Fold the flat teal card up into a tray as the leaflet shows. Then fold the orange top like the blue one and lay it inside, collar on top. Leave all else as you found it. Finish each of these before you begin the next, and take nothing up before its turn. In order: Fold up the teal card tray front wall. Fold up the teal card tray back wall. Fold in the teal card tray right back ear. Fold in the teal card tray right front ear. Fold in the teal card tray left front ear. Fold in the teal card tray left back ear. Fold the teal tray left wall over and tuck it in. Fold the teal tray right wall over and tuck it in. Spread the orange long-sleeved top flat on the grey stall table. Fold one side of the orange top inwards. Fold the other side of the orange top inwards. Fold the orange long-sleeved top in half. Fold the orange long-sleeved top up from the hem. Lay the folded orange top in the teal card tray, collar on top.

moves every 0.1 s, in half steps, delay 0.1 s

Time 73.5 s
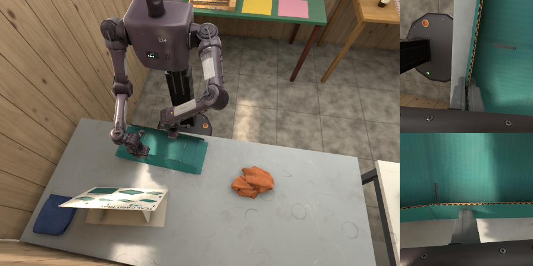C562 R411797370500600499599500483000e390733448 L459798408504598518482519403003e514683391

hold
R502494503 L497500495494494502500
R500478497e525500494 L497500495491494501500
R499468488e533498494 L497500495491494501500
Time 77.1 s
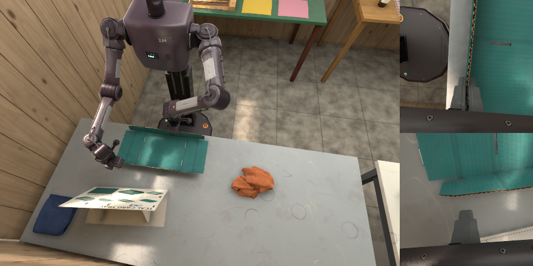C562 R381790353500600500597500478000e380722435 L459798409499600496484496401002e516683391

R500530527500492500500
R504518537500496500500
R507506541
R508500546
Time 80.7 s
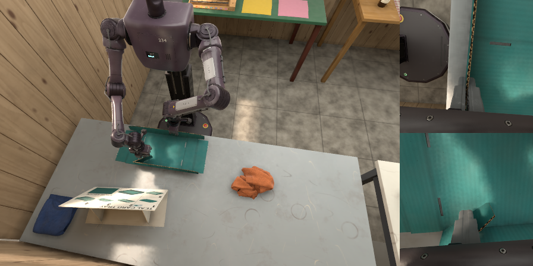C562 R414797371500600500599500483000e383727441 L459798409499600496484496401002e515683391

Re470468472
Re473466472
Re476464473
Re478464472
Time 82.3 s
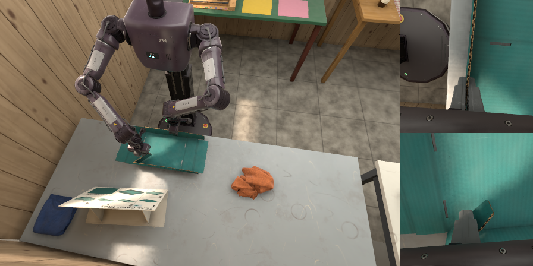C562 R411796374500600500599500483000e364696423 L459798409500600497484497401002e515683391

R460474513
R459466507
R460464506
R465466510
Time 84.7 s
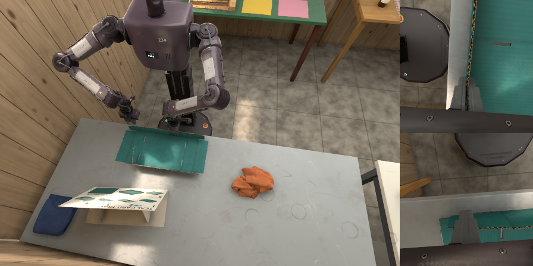C562 R392792426500600500599500483000e331692457 L459798409500600496484496401002e515683391

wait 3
R500500500
hold
hold
R502516499
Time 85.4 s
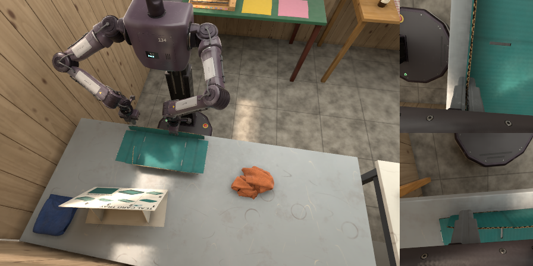C562 R392792426500600500599500483000e331692457 L459798409500600496484496401002e515683391

R502532496
R499524488
R497510478
R496504466
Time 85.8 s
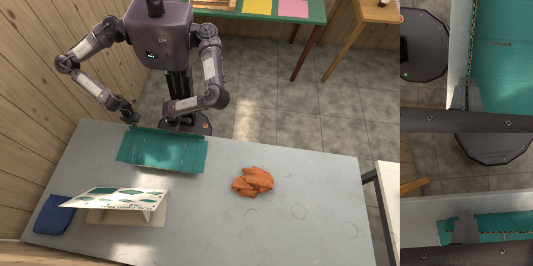C562 R391797424500600500599500483000e332694456 L459798409500600496484496401002e515683391

R496502456
R499498454
R504498453
R512498455
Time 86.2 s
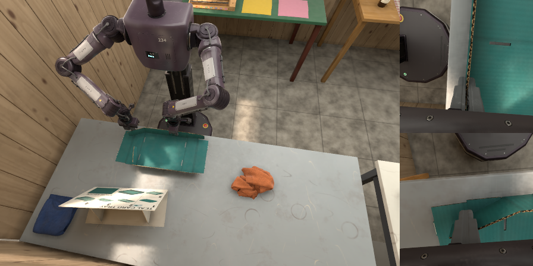C562 R391798414500600500599500483000e334695452 L459798409500600496484496401002e515683391

R520498459
R528498460e527506462
R533498464e532504458
R537498469
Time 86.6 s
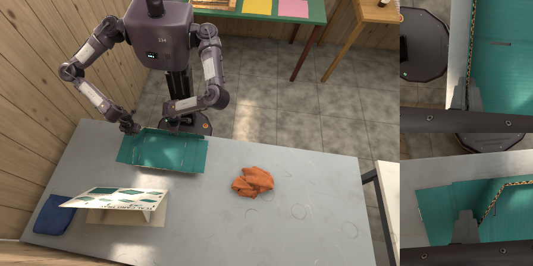C562 R395798405500600500599500483000e339696445 L459798409500600496484496401002e515683391

R541498476
R543500482
R545500488
R545500495
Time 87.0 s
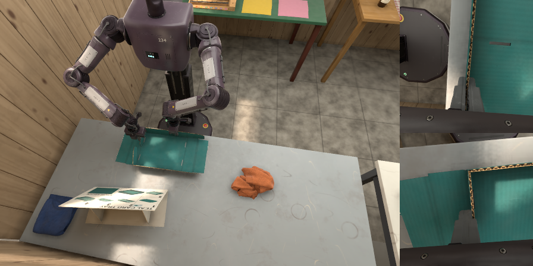C562 R404797400500600500599500483000e346698437 L459798409500600497484497401002e515683391

R543500499
R541498503
R540498508
R538500515
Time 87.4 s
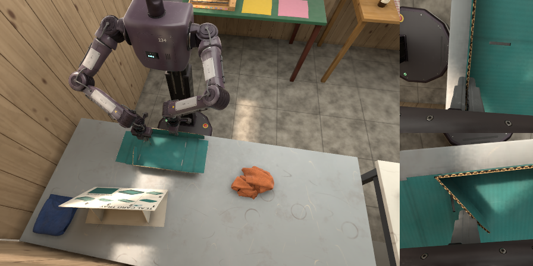C562 R413797399500600500599500483000e352701433 L459798409500600496484496401002e515683391

R534500517
R520498511
hold
hold
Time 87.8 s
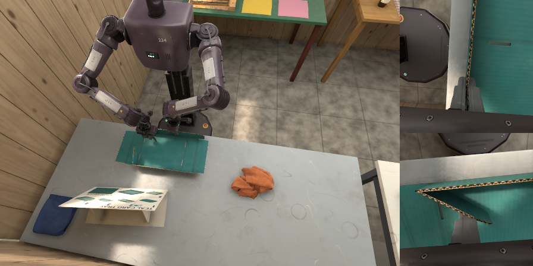C562 R419798402500600500599500483000e356703432 L459798409500600496484496401002e515683391

hold
hold
R500498503
hold
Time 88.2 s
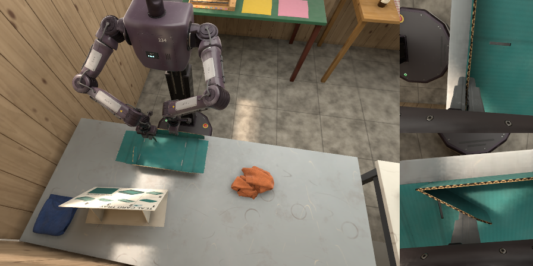C562 R419797402500600500599500483000e356703431 L459798409500600496484496401002e515683391

R500500503
hold
hold
hold
R483494493
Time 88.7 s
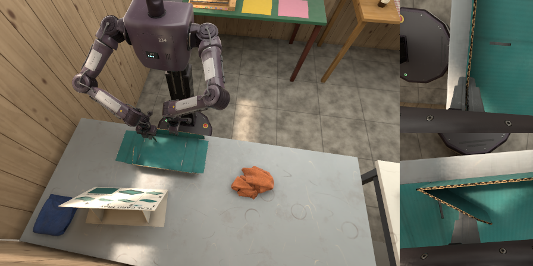C562 R419798402500600500599500483000e356703432 L459798409500600496484497401002e515683391

R465488485e480480502
R462484488
R465482495500496500500
R464478501500486500500
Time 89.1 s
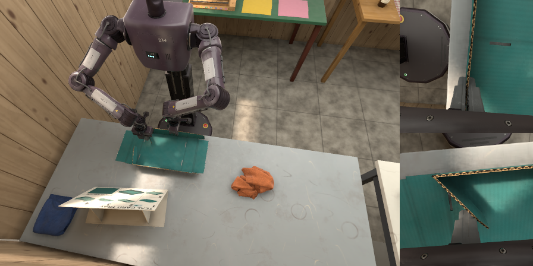C562 R413796399500600500599500483000e352700433 L459798409500600496484497401002e515683391

R463474504500478500500
R466474504500472500500
R472474505500470500510
R483480507500470500507
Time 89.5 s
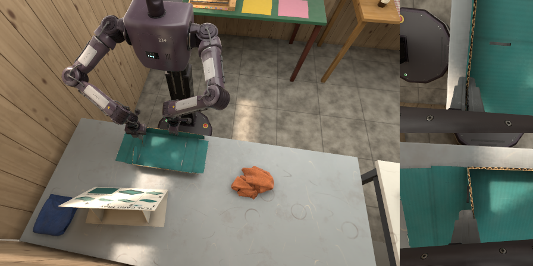C562 R405790399500600499600500499000e346695436 L459798409500600496484497401002e515683391

R497486507500468500509
R507488510501468502500
R513490511501468502503
R516490516500466500500
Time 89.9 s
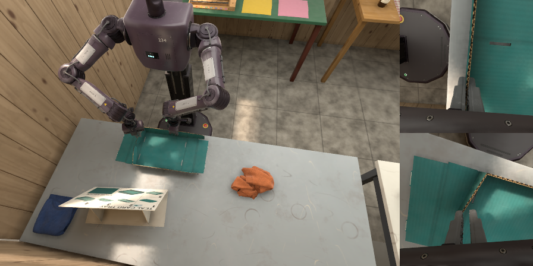C562 R403787401500600500597500523004e344693437 L459798409500600496484497401002e515683391

R519492521500466500514e505490489
R521494522500466500500
R523494523500466500504
R525494521500466500500
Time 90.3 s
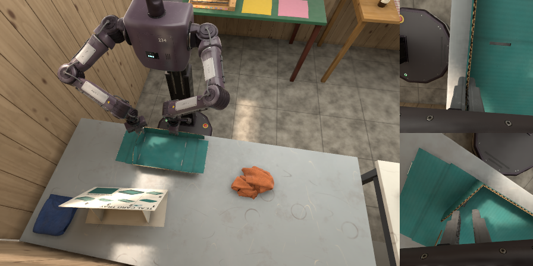C562 R407785405500600500588500548018e345691435 L459798409500600497484497401002e515683391

R525496521500466500504
R523498518500466500500
R522498517498466501503
R522498514498468501500
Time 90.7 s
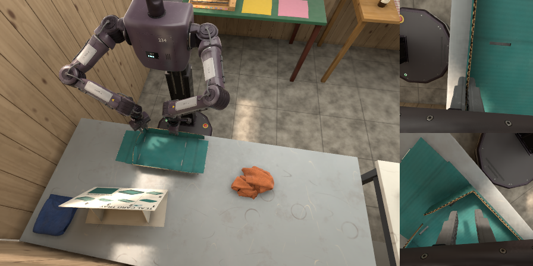C562 R412785409500600500572500569026e347691433 L459798409500600496484497401002e515683391

R522500514498470501503
R522500514498470501500
R521500512498470501503
R523502511498470501500
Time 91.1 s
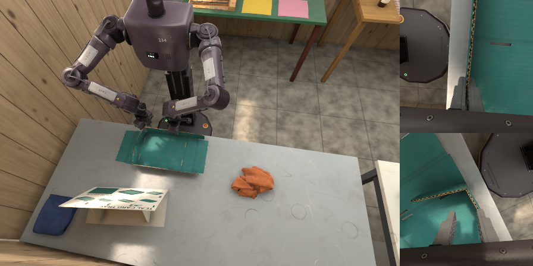C562 R417785412500600499553501585032e350692430 L459798409500600496484497401002e515683391

R523502511498472501500
R521502509500474500500e517498486
R521502509500474500505e517496486
R521502509497474500500e518498487
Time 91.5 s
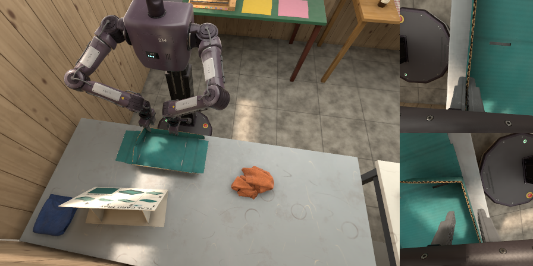C562 R422785414500600498533502594035e354692427 L459798409500600496484496401002e515683391

R520506508497476500500
R512516504498486501500
R504528502
R501536502
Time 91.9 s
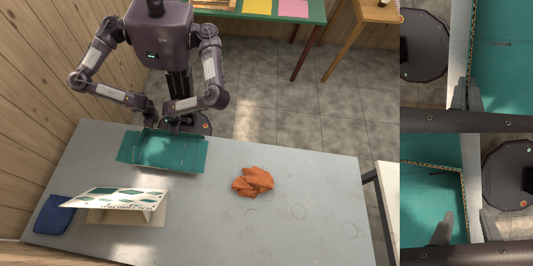C562 R426787415500600497517503598040e357693425 L459798409500600496484497401002e515683391

R500540500
R500538500
R500532500
R501518502
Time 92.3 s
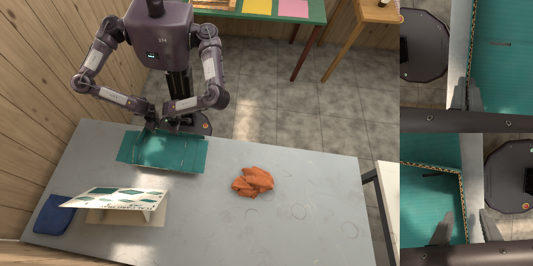C562 R425796415499600497517503598040e359697426 L459798409500600496484497401002e515683391

hold
hold
R500500503500500500460
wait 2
R500498500
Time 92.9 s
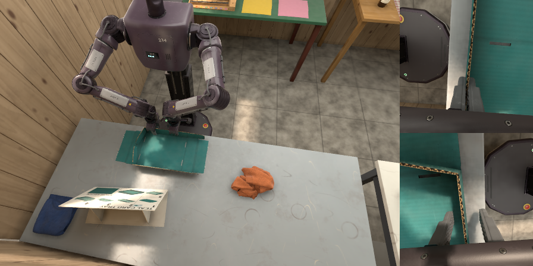C562 R425799415499600497517503598040e359698426 L459798409500600496484496401002e515683391

hold
hold
hold
hold
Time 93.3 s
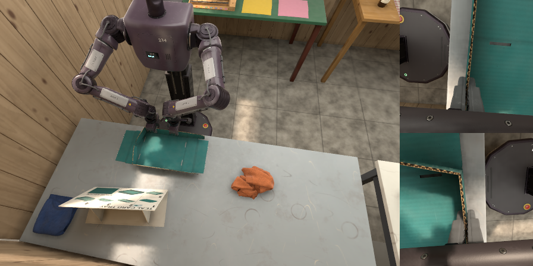C562 R425799415499600497517503598003e359698426 L459798409500600497484497401002e515683391

hold
hold
L500500500500498500520
hold
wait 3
